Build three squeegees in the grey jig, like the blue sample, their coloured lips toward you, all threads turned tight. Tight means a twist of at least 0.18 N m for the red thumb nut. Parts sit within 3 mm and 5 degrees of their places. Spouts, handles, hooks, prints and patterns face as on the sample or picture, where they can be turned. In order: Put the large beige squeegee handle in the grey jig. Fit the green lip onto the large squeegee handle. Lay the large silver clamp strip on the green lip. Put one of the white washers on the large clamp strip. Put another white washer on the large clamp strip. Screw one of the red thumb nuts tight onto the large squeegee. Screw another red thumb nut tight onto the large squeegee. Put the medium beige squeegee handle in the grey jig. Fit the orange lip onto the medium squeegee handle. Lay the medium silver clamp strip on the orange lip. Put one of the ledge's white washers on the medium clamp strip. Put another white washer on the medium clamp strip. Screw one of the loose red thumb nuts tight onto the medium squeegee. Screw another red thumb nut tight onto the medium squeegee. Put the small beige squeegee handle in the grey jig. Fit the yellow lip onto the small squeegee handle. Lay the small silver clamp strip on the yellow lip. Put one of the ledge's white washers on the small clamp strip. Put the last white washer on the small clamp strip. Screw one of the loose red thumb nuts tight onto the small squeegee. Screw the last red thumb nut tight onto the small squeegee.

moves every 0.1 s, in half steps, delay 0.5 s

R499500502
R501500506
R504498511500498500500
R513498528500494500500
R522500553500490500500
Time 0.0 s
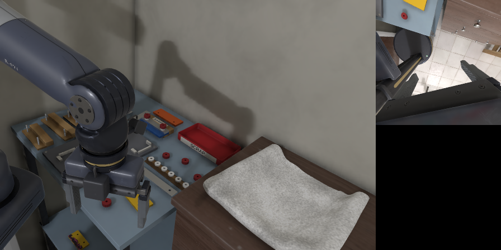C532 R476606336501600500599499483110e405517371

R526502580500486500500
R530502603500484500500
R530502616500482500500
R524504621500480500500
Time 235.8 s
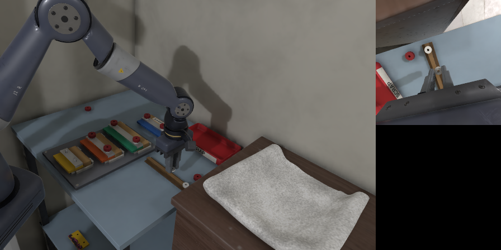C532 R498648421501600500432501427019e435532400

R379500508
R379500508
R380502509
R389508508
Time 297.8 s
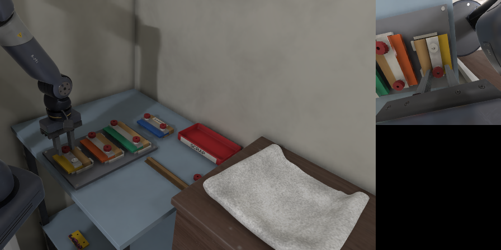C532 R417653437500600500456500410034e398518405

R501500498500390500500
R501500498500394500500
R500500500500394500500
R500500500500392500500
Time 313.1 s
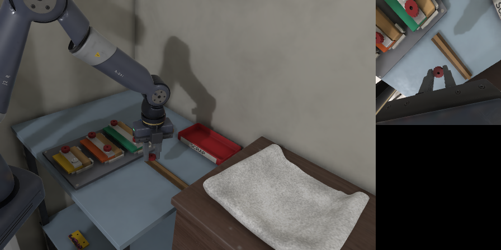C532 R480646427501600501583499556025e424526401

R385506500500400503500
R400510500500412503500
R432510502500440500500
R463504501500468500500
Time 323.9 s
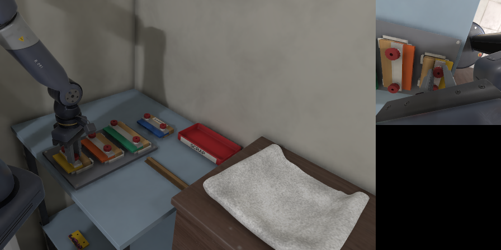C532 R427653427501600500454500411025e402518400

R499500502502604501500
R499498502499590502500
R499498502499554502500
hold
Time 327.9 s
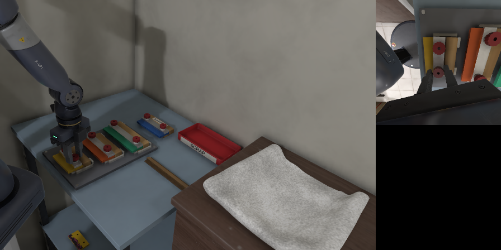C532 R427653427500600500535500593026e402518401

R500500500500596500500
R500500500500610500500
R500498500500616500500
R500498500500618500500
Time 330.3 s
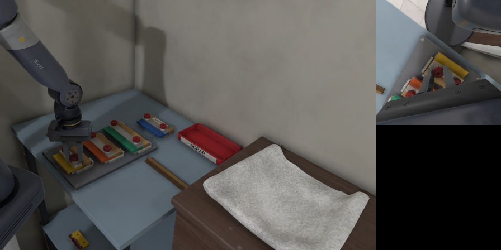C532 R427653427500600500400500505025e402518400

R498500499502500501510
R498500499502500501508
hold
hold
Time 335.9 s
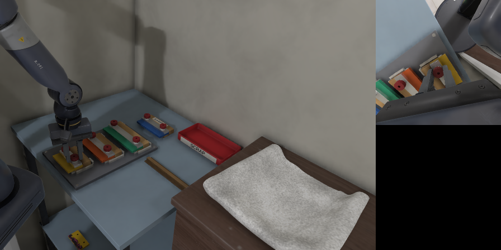C532 R427653427500600500405500469026e402518401

hold
R498500499500502500510
R498500499500502500509
hold
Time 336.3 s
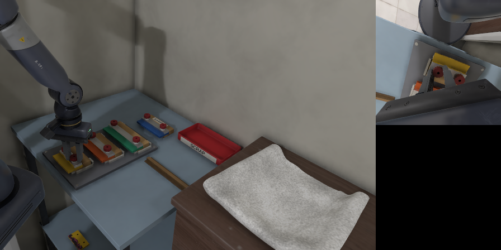C532 R427653427500600500400500510025e402518401

hold
hold
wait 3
R502494501
R500488500
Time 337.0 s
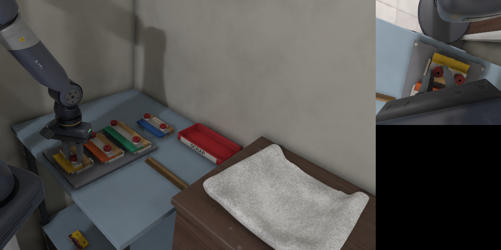C532 R427653427500600500401500511034e402518401

R504472498
R511448499500502500500
R533426501500506500500
R561412500500512500500
R590408500500520500540
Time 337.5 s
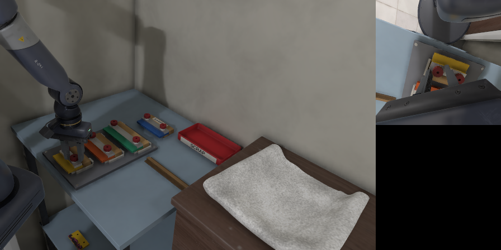C532 R427652427500600500401500511034e401518400

R610410500500524500540
R617426501500524500540
R618452499500524500540
R614478498500524500540
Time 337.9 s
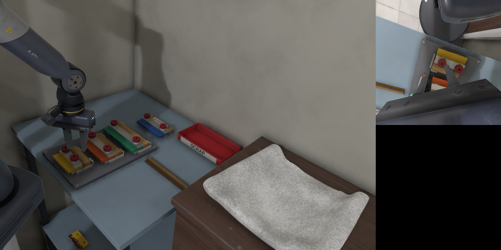C532 R434637427500600501401500516034e393515389

R602500500498520499540
R580508499498516499536
R546506500500510500500
R522502502
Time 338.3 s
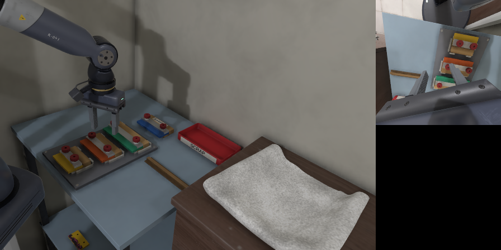C532 R458621427500600501406499533065e398516390

hold
R500500500
hold
hold
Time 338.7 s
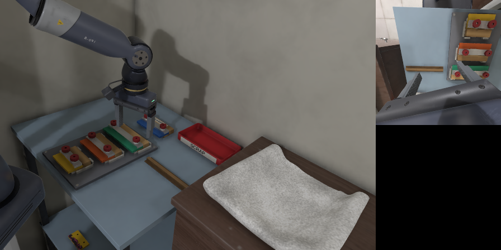C532 R475621426499600501410499544101e410519394

R498500499
hold
hold
hold
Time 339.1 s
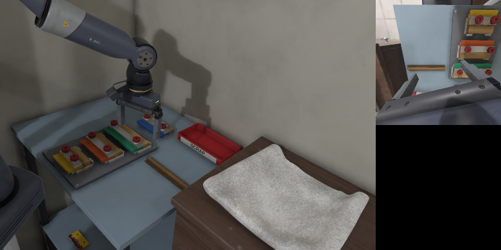C532 R476621427500600501410499545110e411519395

hold
hold
hold
hold
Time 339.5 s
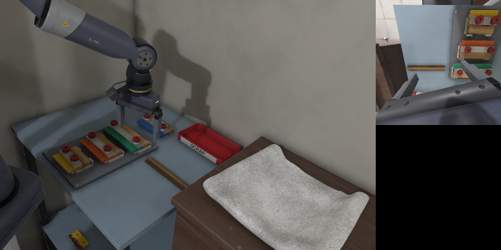C532 R476621427500600501410499545110e411519394

hold
hold
hold
hold
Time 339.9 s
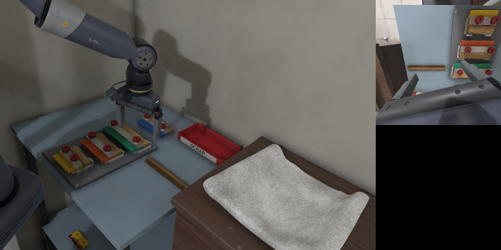C532 R476621427500600501410499545110e411519394

done
